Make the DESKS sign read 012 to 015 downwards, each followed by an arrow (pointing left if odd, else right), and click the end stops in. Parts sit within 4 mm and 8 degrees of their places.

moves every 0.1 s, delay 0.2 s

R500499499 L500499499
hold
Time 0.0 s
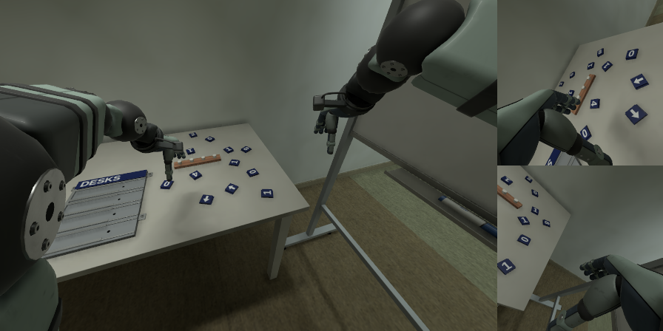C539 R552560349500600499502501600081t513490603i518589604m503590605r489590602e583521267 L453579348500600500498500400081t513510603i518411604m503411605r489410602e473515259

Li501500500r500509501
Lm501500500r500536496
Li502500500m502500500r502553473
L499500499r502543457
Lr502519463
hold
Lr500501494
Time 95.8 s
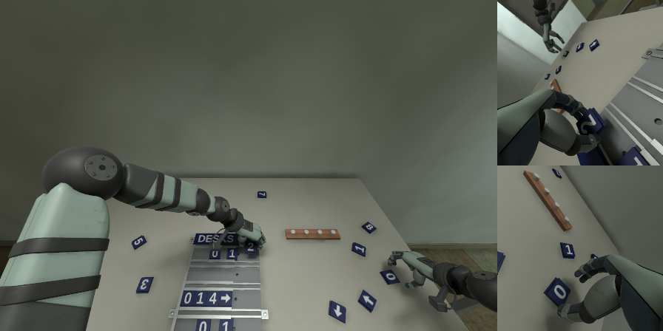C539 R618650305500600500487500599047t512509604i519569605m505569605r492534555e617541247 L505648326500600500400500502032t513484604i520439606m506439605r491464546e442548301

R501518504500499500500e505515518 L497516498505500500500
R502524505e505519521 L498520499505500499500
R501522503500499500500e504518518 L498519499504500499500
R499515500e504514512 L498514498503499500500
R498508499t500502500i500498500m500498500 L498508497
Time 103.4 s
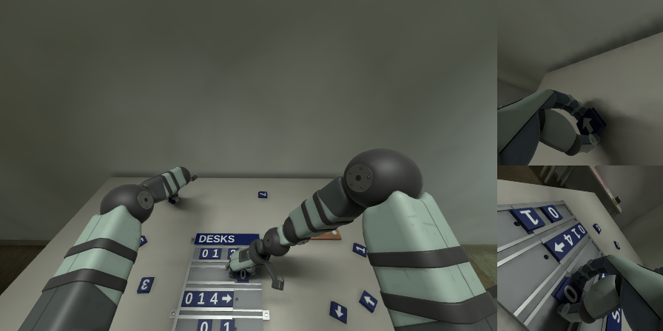C539 R496658307500600500400500499047t512508605i520567605m505567606r492535549e551547298 L419654383499600500579500438032t513484604i519439605m506439605r492466552e440571307

R484499498r500499505 L540480471500532500500
R489500499 L543486469500534499500r500500498
R494496500 L545491468500536499500
R499490500 L544494469500536500500
R508484502500498500500e512491497 L544496469500537500500r500499499
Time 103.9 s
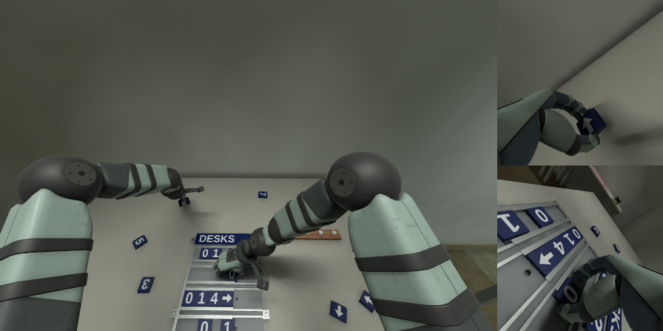C539 R489657307500600500400500499047t512509605i520569605m505569606r492534555e546548298 L439646370500600501532501405032t513484604i520439606m506440606r492466549e430549298

R517482505500495500500e519489496 L544497469499536500500
R533484511500491501500 L544498469499536500500
R549487517500488501500 L545499469500537500500r500499499
R559491519500485500500 L545500469500537499500
R562493519500484500500 L544501469499537499500
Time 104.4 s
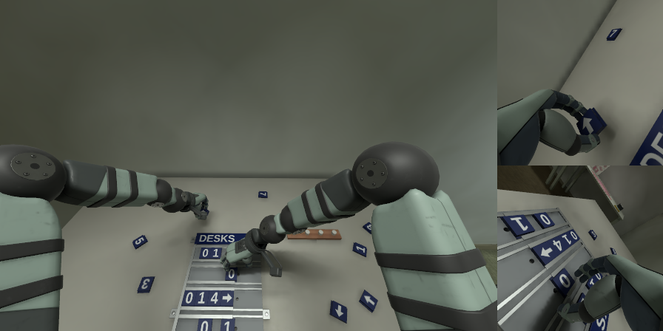C539 R502649312500600500401500487047t512510605i520569605m505569606r492534555e557542296 L463644354500600501466501406032t513484604i520439606m506440606r492465548e427543293

R563494517500484500500 L543502469500536500500
R564495516500484499500 L543503469500536500500e510506508
R564497514500484499500 L543503469500536500500e514508510
R563498512500484500500 L543504470500536499500
R564499510500483500500 L542506470499536500500
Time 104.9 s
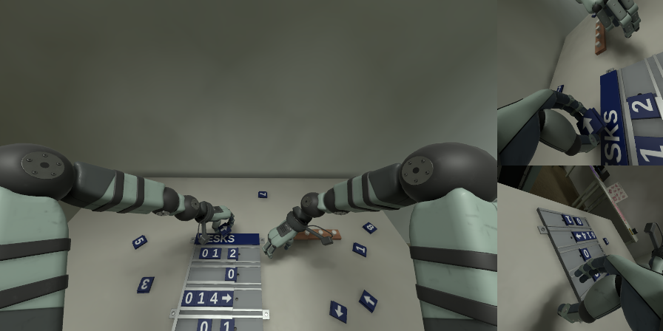C539 R535647322500600500409500459047t512510605i520569605m505569606r492534555e572543295 L486646338500600501415500447032t513484604i520439606m506440606r492464547e431544295

R564500509500484499500 L540507472500534500500
R563502507500484499500 L531507477500526500500
R563503506500484499500 L520505484500517499500
R564504504500484499500 L510502492500509499500
R563505503500484499500
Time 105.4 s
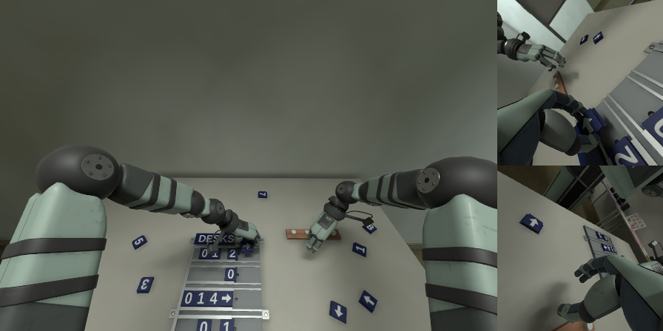C539 R569647327499600500425500434047t512510605i520569605m505569606r492534555e582551295 L504649326500600500400500498032t513484604i520439606m506440606r492464547e443547300

R561506501500484500500
R559508500500485500500
R546507499500488499500 L499500499
R530505498500492499500
R514503498
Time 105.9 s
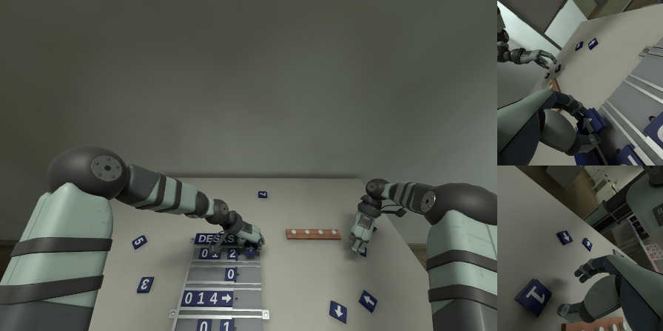C539 R600651328499600499446499416047t512510605i520569605m505569606r492534555e592565296 L505650325501600500400501501032t513484604i520439606m506440606r492464547e443548301

hold
hold
hold
hold
hold
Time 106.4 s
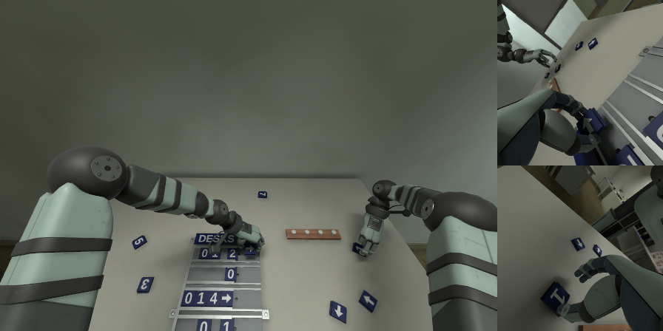C539 R604652328500600499449499414047t512510605i520569605m505569606r492534555e594567296 L505650325501600500400501501032t513484604i520439606m506440606r492464547e443548301

R498498499
R497498499 L498500499
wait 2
L499499500
hold
R499501499 L499501499501500500500
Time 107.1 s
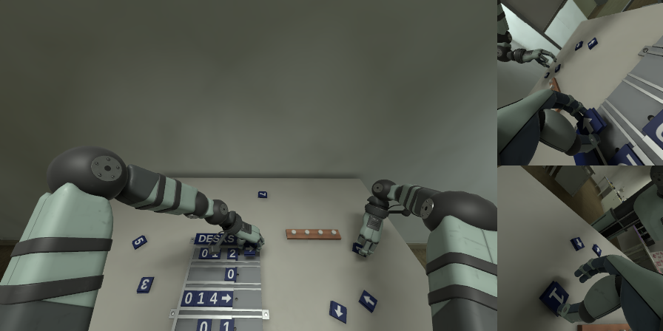C539 R604652328500600499449499414047t512510605i520569605m505569606r492534555e593567296 L504650325501600500400501501032t513484604i520439606m506440606r492464547e443548301

R500508501501500500500 L499507499503501500500
R501515502 L499512499504502500500
R500518502 L500514499505502500500
R500517501 L500513499504501500500
R499512499 L499510498
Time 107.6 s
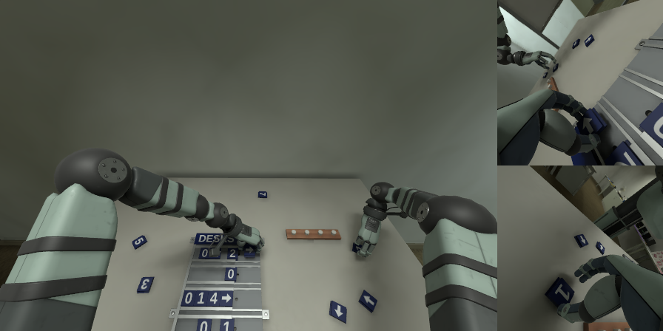C539 R604658329500600500449500414047t512510605i520569605m505569606r492534555e594572297 L505654326500600505400500503032t513484604i520439606m506440606r492464547e445550302

R499507498t500502500i500498500m500497500 L498506498
Rt500505500i500495500m500494500 L498503497
L498501496
Rt500504500i500495500m500494500 L498502496499500500500
Rt500504500i500495500m500494500 L498501496497500500500t501490499i500505499m500505499
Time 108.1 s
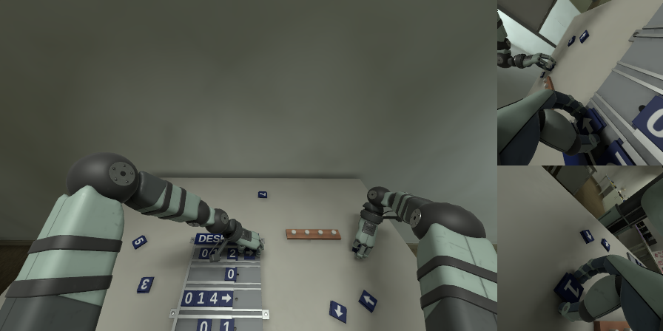C539 R605661330500600500449500414040t513513605i520565605m505565606r492534555e594576297 L504657325501600507400500503032t512484604i520439606m505440606r492464547e445552303

Rt500504500i500495500m500494500 L497501497496500501500t500498500i500501500m500501500
Rt500499500i500495500m500499500 L496500499496501501500t500501500i500499500m500499500
Rt500503499i500498499m500498499 L495499500496501500500
R499497499t501510498i500497499m500496498r500500499 L493499500t501500500i500499500m500499500
R499492499t501516497i499495499m500494498r500500497 L489498500t501501500i500499500m500499500
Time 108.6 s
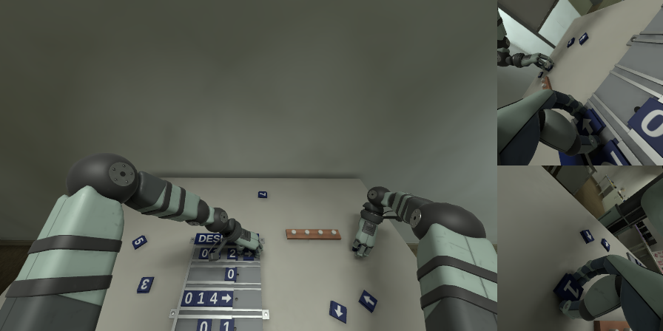C539 R605661330500600500449500414035t512514605i520561605m505561605r492534555e594576297 L503658324500600501400500504036t512486605i520438606m505438606r492464547e444553303

R496487498i499494499m500494498 L484497500500500501500t500503500i500496500m500496500
R488483498500503500500t501515497i499493498m500493498 L483497500500500505500t500507500i500493500m500492500r500501503
R476480498500506500500r500500498 L485497500500500510500t500505500m500494500r500502505
R459477498500511500500i500493499r500500498 L486497499501500513500t500502500r500502505
R445477498500515500500r500500498 L484496499501500513500r500501505
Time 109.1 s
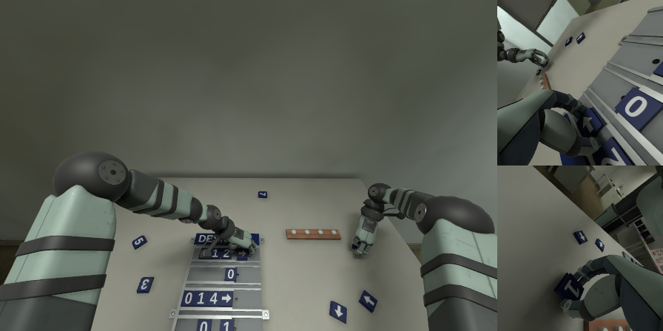C539 R600655329500600500445500417032t513516604i520561605m505561605r492534552e593568297 L496657325493600500400493504047t512491605i520431606m506431606r492466550e444550302

R437479496500518500500 L483497499
R436483493500518500500r500500498e484467494 L483499499500500502500
R435488491500519500500 L484500500
R436494490500519500500 L487500500r500500501
R437498488500518501500r500501499 L491499499
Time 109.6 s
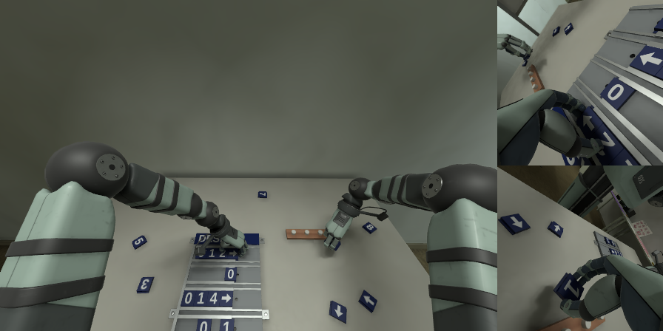C539 R568646327501600500422501438032t513516604i520561605m506561605r492534549e583549294 L487656325481598500402481503048t512491605i520430606m506431606r492467555e445545299

R437499486500518501500 Li500501499m500500499
R438501483500518501500 L499498499m500502499
R438502482500519501500 L501496499i500504500m500503499
R439504480500519500500r500501499 L501492499i500504500m500503499
R440505478500518500500 L498488499500500499500
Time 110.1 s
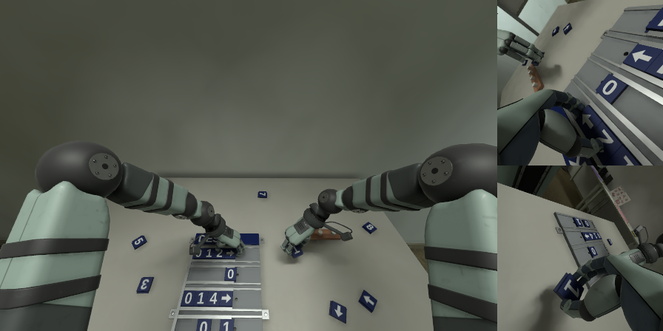C539 R535646320500600500405500468032t513516604i520561605m506561605r492535548e573541293 L486655325481598500402481504049t512491605i520430605m506430605r492467556e444544299

R443507477500517501500e477501505 L489486500500502494500i501500500m500500501
R448508479500516501500e477504506 L476487502500506489500i500499500m500500501
R462507484500512500500e480505505 L460488505499511487500
R477506489501507500500 L446490507498514488500
R490503494501503501500 L440491507498516493500
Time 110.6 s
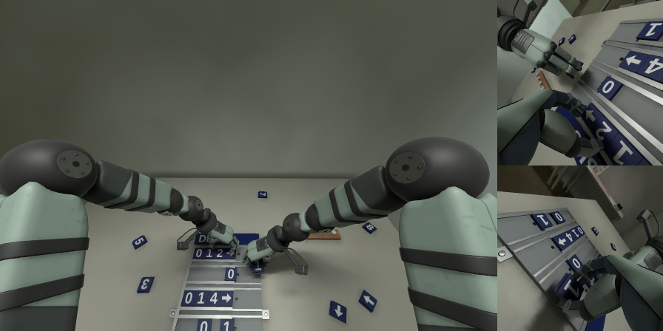C539 R508650309501600499400501497032t513516604i520561605m506561605r492536547e560540294 L477649326494600501401494512048t512491605i520431605m506431605r492467556e432543296

L439493507499516498500
L441495508500516501500
R502499500 L440497507500517501500
L439499507500517500500
L439501507500516500500
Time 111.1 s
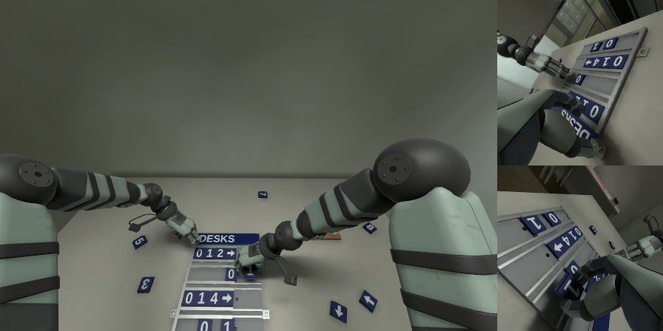C539 R505651308500600500400500499032t513516604i520561605m506561605r492536547e559541295 L444646330500600500409500541048t512491605i520431605m506431605r492467556e420548293

L439504507500516500500
L440506507500516501500
L442508507500516501500
L448508506500514500500
L462508504500510500500
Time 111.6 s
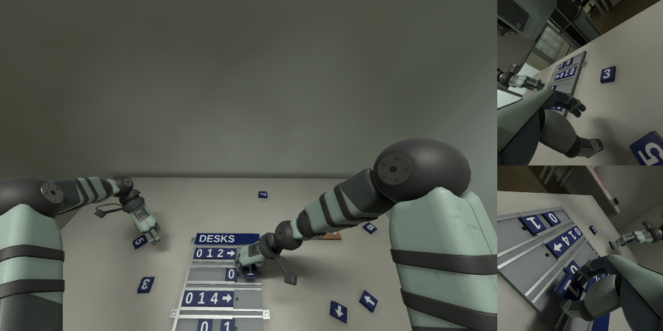C539 R505651308500600500400500499032t513516604i520561605m506561605r492536547e559541295 L412649334501600500425501566048t512491605i520431605m506431605r492467556e413563295

L478505502500506501500
L491502500e501509502
Le502500501
hold
hold
